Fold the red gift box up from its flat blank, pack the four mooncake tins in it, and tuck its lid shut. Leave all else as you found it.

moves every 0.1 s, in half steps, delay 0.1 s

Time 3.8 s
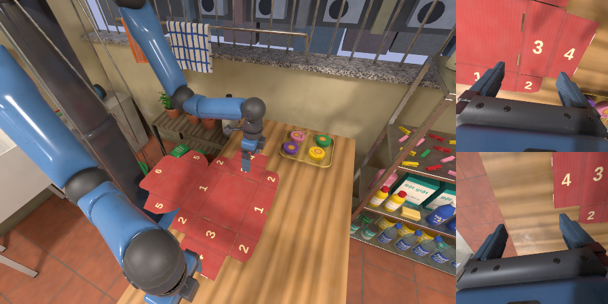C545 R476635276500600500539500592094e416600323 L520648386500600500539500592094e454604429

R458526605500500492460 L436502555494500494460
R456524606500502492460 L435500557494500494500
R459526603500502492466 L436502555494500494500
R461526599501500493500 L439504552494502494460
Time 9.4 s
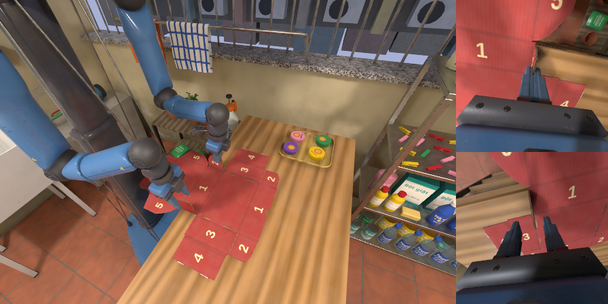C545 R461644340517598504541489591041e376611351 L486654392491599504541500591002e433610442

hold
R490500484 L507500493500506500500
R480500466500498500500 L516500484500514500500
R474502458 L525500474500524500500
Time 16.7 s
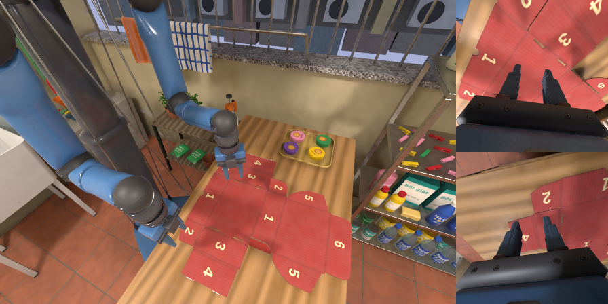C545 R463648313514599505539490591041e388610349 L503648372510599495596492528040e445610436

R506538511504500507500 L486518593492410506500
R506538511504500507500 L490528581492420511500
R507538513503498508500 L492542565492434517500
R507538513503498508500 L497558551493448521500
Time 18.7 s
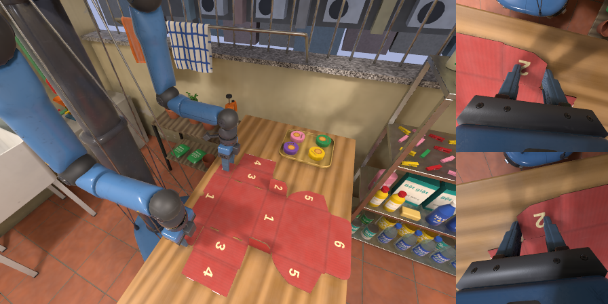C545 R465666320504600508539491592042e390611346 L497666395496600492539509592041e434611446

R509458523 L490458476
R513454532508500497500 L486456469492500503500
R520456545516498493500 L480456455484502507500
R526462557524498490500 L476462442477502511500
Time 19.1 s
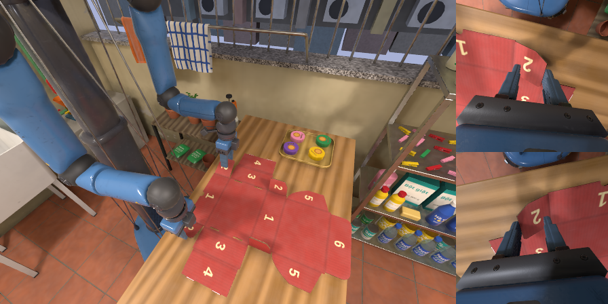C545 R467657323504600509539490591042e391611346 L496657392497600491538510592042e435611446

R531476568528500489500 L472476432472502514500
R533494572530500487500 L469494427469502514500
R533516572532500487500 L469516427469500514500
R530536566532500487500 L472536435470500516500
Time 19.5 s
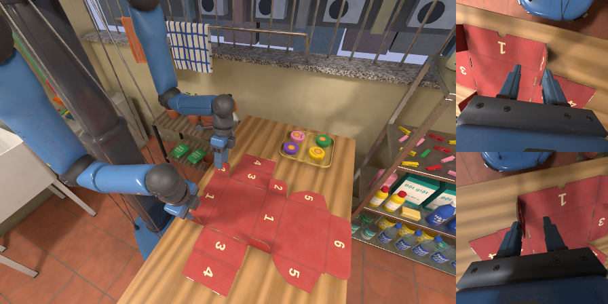C545 R473648338512595527537470588039e392610345 L490648378489595472537530588039e438611444

R518560541521500493500 L482560459480500511500
R510564516510500496500 L494564480
R503554500 L501554499
R496544496 L501544507
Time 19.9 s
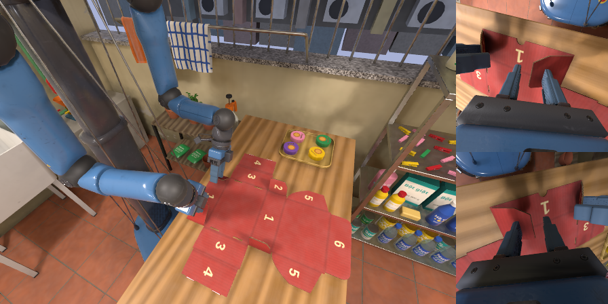C545 R476660345516591539536458584040e390611345 L487660370483591462535542584040e436611445

R494526497 L499526507
hold
hold
hold
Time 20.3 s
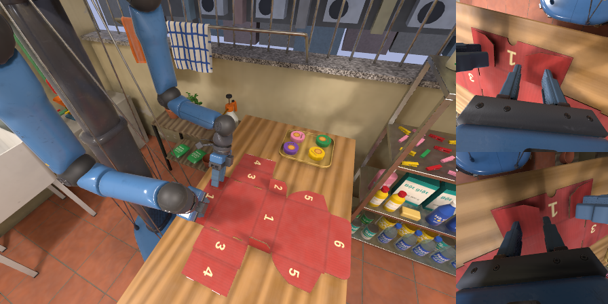C545 R476664344517591539535458583040e390610346 L487664371484590460535543583039e436611446

R503462500 L501464499
R508422497 L508424497
R525418486499500501500 L528416491504500499500
R541436470494500503500 L549436490506500497500
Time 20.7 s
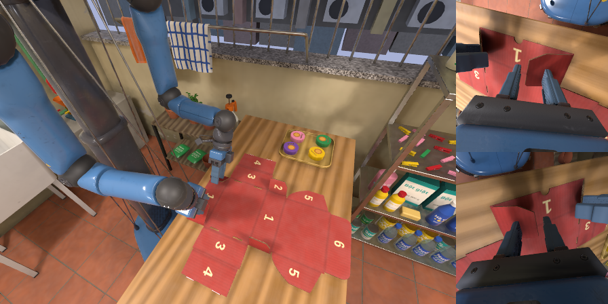C545 R477656344517591539536458583041e391611345 L488656371484591461535542584040e436611445

R549460450490500504500 L571460497508500497500
R549482433489500506500 L581482510513502496500
R530498419489500506500 L578498535513500496500
R503510409489500506500 L569510561511500494500
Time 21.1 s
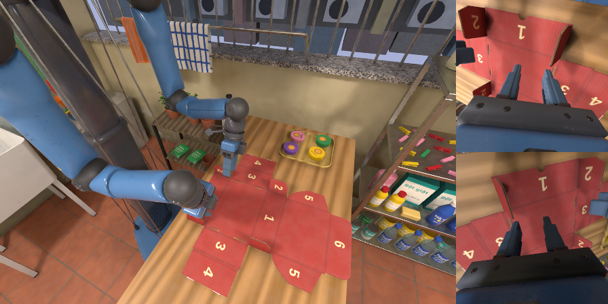C545 R486646334514593533537464586041e405610341 L501646371486593467537536586040e447610436

R487514405487500504500 L561516575513500493500
R483516404486500506500 L558516578513500493500
R486516404486500506500 L560516576513500493500
R487520402486500506500 L561520575514500494500
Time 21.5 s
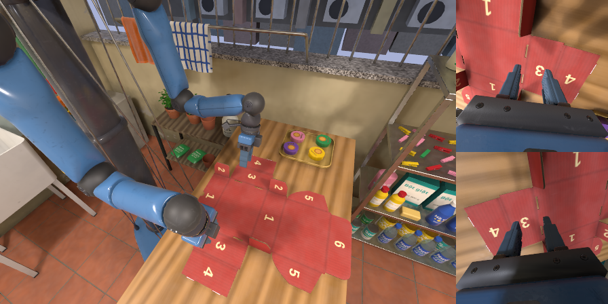C545 R486649314510596525538473589041e411609336 L516649386490596475538527589040e453610436

R488526404486500506500 L561524572514500494500
R488532415487500504500 L555532566514500494500
R489546441487500504500 L537546551513500493500
R490554465487500504500 L520554531511500494500
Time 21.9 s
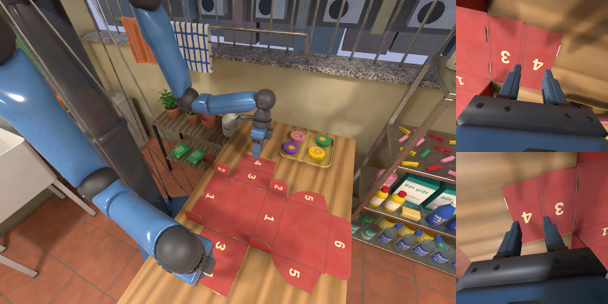C545 R483656292506599515539484591041e415608330 L530656403494599486538515591040e458609436

R493536484492500503500 L504538516507500496500
R497512497496500501500 L501512504
hold
hold
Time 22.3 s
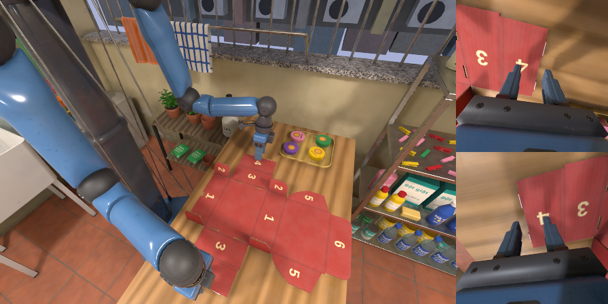C545 R482662288504599510539489591041e415608330 L531662406496599490539511591040e458609436

R503518503 L499518496
R504534507 L496534493
R504530510 L494530492
R504514513 L494514489
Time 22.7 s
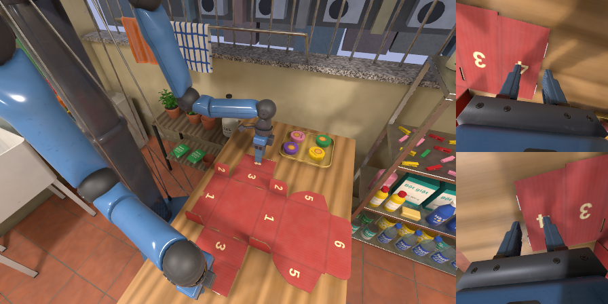C545 R482666289504599510539490591041e415608330 L531666405496599490539511592040e458609436

R506504514 L494504486
R507502516 L493502484
R506496511 L494496489
R504486510 L494488489
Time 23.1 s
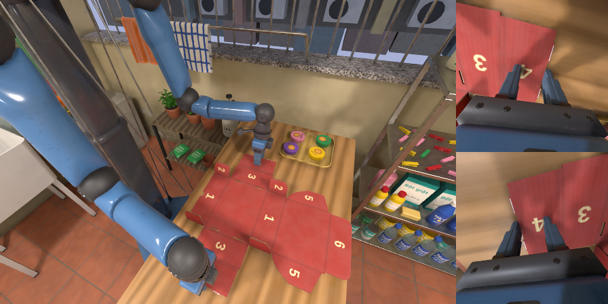C545 R483668291504600508539491592043e415608331 L530667403497600492539509592042e457609436

R504474513 L494474486
R506466517 L491466483
R509460525506498497500 L489458477494500503500
R513456532508498497500 L486456469492500506500
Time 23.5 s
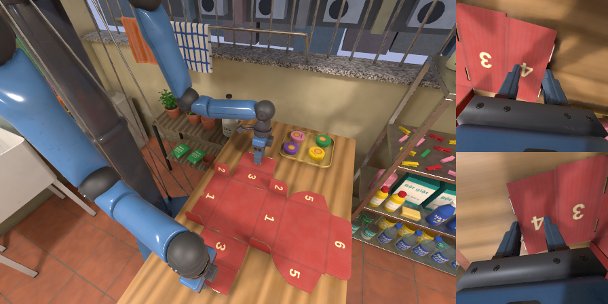C545 R484663292503600507539492592043e415608331 L530663402497600492539508592042e457609436

R517458542514500494500 L482458459487502507500
R518464544518500493500 L480462458484502507500
R509472523523500491500 L489470477480500509500
R496482493524500490500 L503482508475500511500
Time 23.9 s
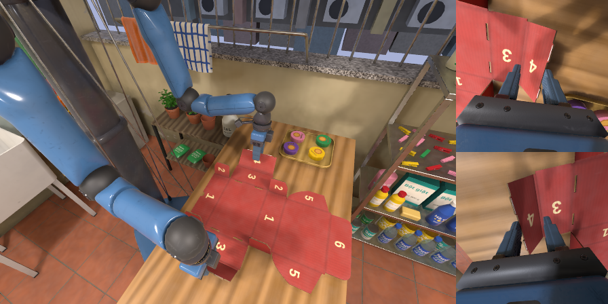C545 R486652298506599513539485591041e416608332 L528652396495599487538514591041e458608434

R483508458525500489500 L518510541473500513500
R474540443525500489500 L524540558475500511500
R484560465521500490500 L514560537480500509500
R497564494514500494500 L501562504486500506500
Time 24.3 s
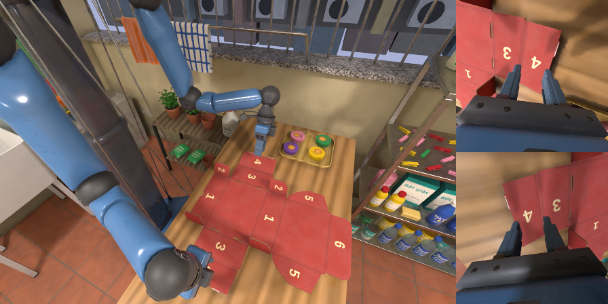C545 R483655291513594531537466587041e416607326 L530655403486594469536534587040e460608438

R506542517 L493542482
R511512525501500499500 L487512473
R511486525 L487486476
R509468525 L489468477
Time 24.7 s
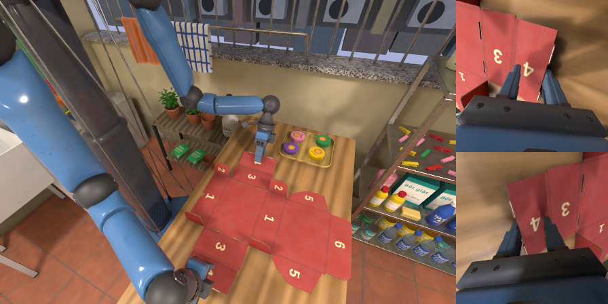C545 R484663293516591538535459584041e416607326 L529663400484592463535540585040e460608438

R509454525 L489454475
R511446531 L486446469497500500500
R518440541497504494500 L482440459496498493500
R523438551493506487500 L479440451496494487500
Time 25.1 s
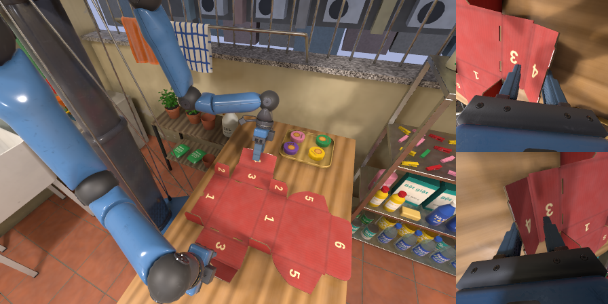C545 R486654299516591537535459584041e416607328 L527654396485591463535540584040e459608437

R524442561490508484500 L473442442496492482500
R527450566487508484500 L470450436496492479500
R528462571486508483500 L469460429497492477500
R531472573486508483500 L469472427499492479500
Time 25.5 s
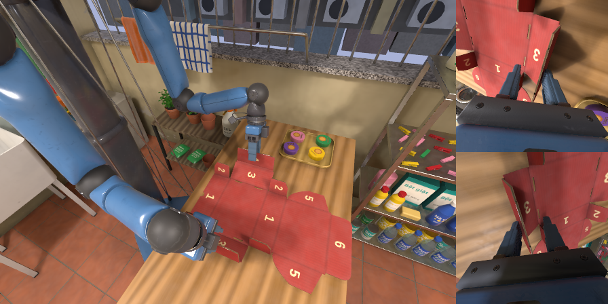C545 R492642311527592529536463586041e410609335 L522642383499592460536538585040e452610437

R531484571491506489500 L472484429499494487500
R527494561497502494500 L474494438497498494500
R518500535 L484500462
L496502487
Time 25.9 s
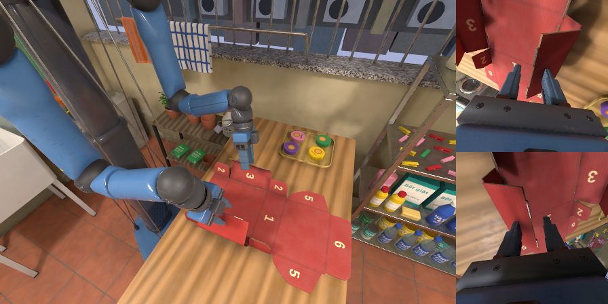C545 R498637327536591520536466587041e406610340 L515637367511591460537534587040e448610436

R501502501501500499500 L501502499500500500500
hold
hold
R491490480493504496500 L509490517499498493500
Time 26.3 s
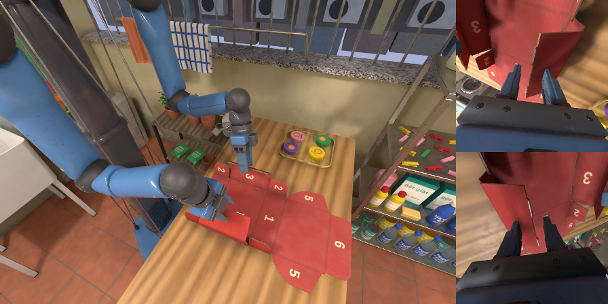C545 R498637327537591520536466587041e406610340 L515637367511591460537534587040e448610436

R483476460487506490500 L517478537501496484500
R474470441483504489500 L524474555504494479500
R467470425479504490500 L528472568507494479500
R469474427476504493500 L528474568508496480500
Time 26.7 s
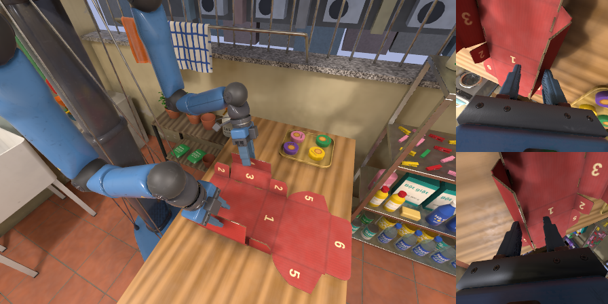C545 R494633317543590510537472589041e401611342 L519633376523590462538528588040e443611440

R476478442475504494500 L524478555510496482500
R496478490477502497500 L511480523513498484500
R509478534480496503460 L496480487514502486540
R485494552475470509500 L479488453517520491500
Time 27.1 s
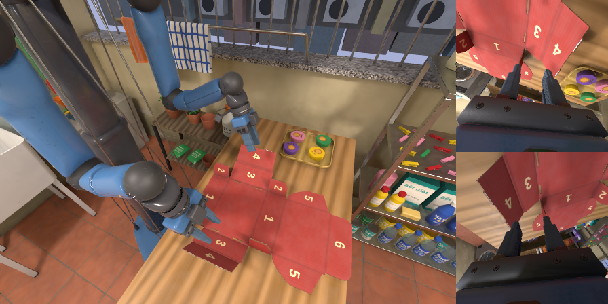C545 R490628309546588496538485591041e398611343 L523629385534589469538517591040e441611441

R448510552469442514500 L466500432520540497500
R429518551466430517500 L457510421521558501500
R427520551466426517500 L455516418523568503500
R427522551466426517500 L460528427524572504500
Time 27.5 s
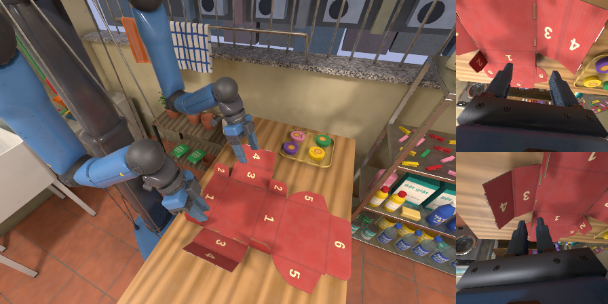C545 R480629322540591491496512599005e384610347 L515629369527592473567502574080e448610433

R431522550468428518500 L467542439524572504500
R436532547469428520500 L477558455524572504500
R444544540473432518500 L484572465524572504500
R452560531483440520500 L489580475523572506500
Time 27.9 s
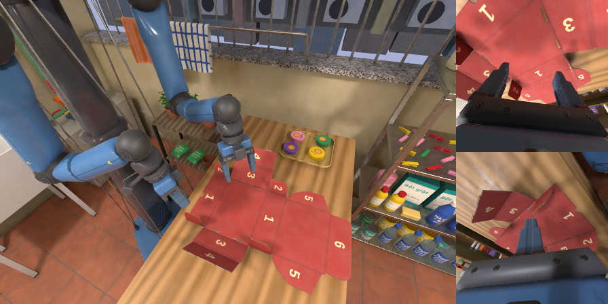C545 R467635331534593488449529581000e372607346 L509637358513597480594494534080e453608427

R460574526492448525500 L490584479523572506500
R469584520496452527500 L493586482524572504500
R475584514497456525500 L494580483523568503500
R483554509499472516500 L496548490514542503500
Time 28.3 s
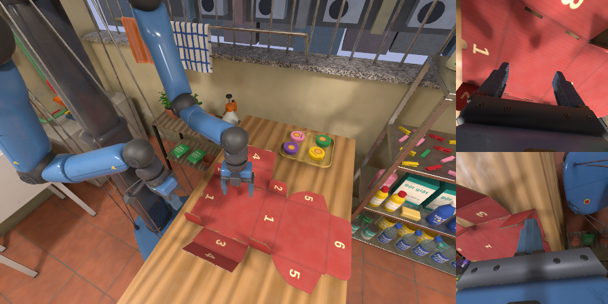C545 R457653337520598492414521546000e366606344 L507658352501600496596498472080e459605417

L497514497
R499500501
L497498503499500499500
hold
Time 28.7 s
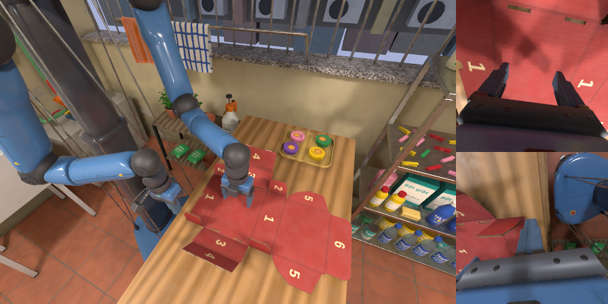C545 R455657338516598493409517538000e366606344 L506662351500600500592500461080e459605416

hold
R508506494 L501512496
R516512487 L500524494
R518512487500498500500 L499526496
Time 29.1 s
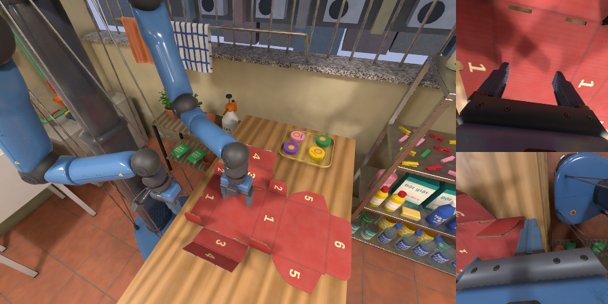C545 R456658338516598493409518538000e367606344 L506663351500600500592500461080e459605416

R518510487 L499524499
R516498490 L500522500
R517484491 L500520500
R525472489 L500522500
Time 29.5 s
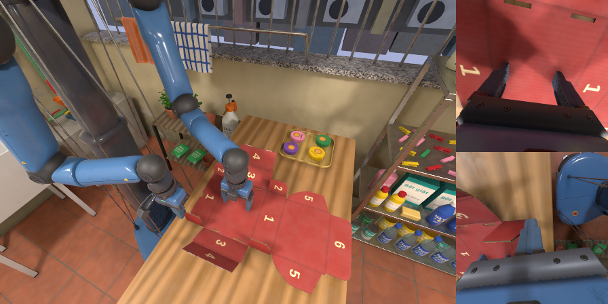C545 R460659335516598493409517538000e372607346 L506667350500600500592500461080e460604415

R535466484
R549464479
R562466474499500496500
R571478474497500494500
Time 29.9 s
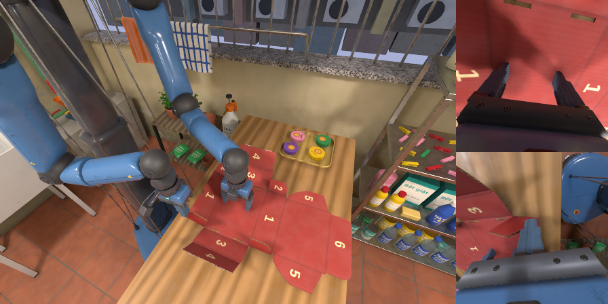C545 R465652333516599493409517538000e379609346 L506667350500600500592500461080e460604414

R571492474499500496500
R569506473
R569514473500500497500
R579506466
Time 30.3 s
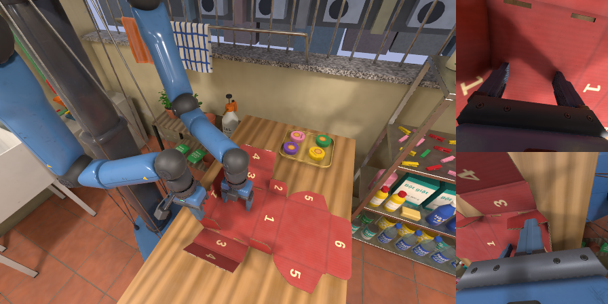C545 R481649327519598492409520537000e396611344 L506668350500600500592500461080e460604414

R593494457
R602484452
R603482450
R602486452500500503500
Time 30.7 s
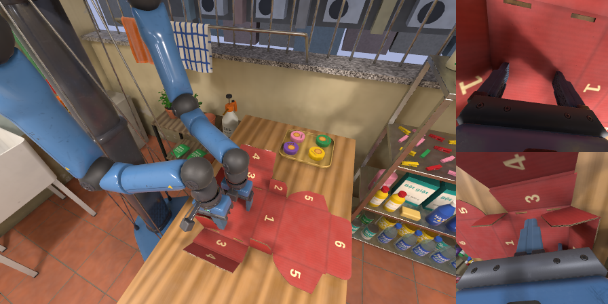C545 R498648320519598492410521537000e411610340 L506668350500600500592500461080e460604414

R603490453501500504500
R605494454501502504500
R599500457501500504500
R579518466501500504500
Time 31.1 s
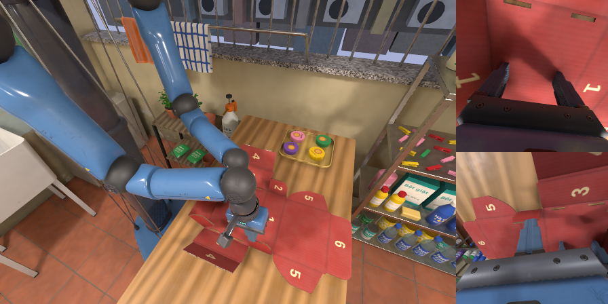C545 R523645309516599493409517538000e440599332 L506668350500600500592500461080e460604415

R559540474501500504500
R537560483503500506500
R516566490
R497550500501500501500
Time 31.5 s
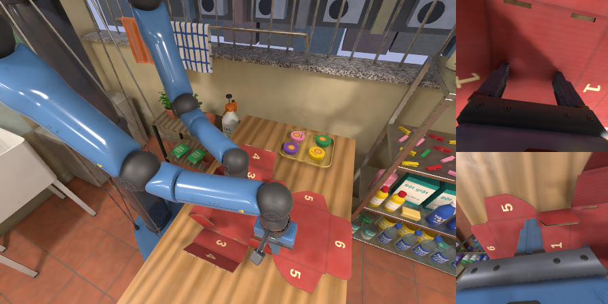C545 R534653305512599495408513538000e450592329 L506668350500600500592500461080e460604415

R486522506
R483500506
R483488506
R476480510499500496500
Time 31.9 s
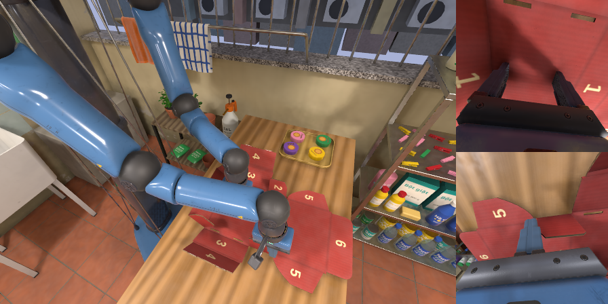C545 R531657305512599495408513538000e447594329 L506668350500600500592500461080e460604415

R468472513496500490500
R455468520494500489500
R446470523496500487500
R443482526494500486500
